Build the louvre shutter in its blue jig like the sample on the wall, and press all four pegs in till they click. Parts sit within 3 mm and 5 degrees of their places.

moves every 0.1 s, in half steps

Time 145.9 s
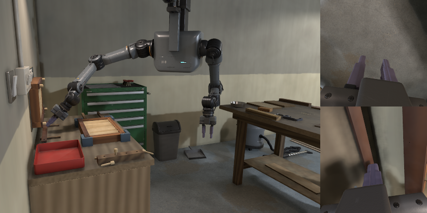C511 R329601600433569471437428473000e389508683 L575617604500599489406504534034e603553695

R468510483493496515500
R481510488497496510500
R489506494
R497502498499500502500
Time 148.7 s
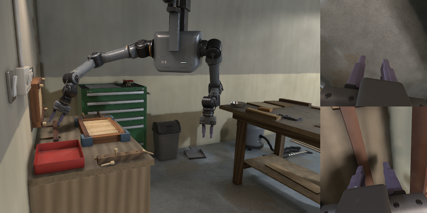C511 R340598604459589482418455464040e387504683 L575617604500599489406504534034e603553695

R510504500516500467500
R509504502516500467500
R509508502514500468500
R509510502514500473500
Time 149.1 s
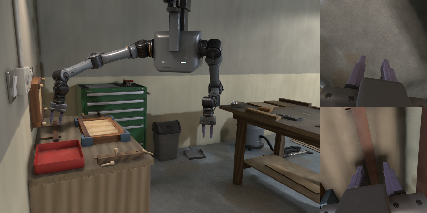C511 R342599604483598492410481460040e389505670 L575617604500599489406504534034e603553695

R507514500510500480500
R504514501504500488500
R502508501502500494500
hold
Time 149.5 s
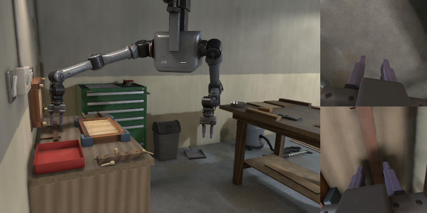C511 R343602604491600496409490459040e393507660 L575617604500599489406504534034e603553695

R498500499
hold
R500504500
R496516499
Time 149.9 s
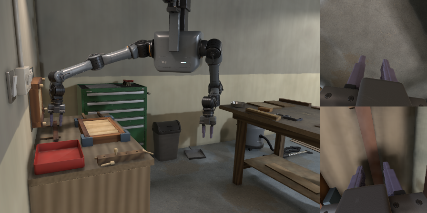C511 R343602604491600496409490459040e393507659 L575617604500599489406504534034e603553695

R491528498502500501500
R494532498
R497528498
R500516500
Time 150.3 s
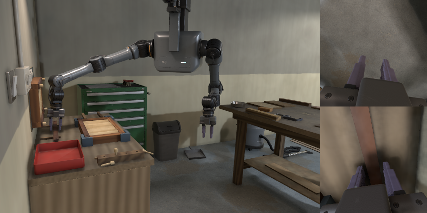C511 R342608604491600496409490459040e397510652 L575617604500599489406504534034e603553695

R500504500
hold
R500500500500500500460
R500500500
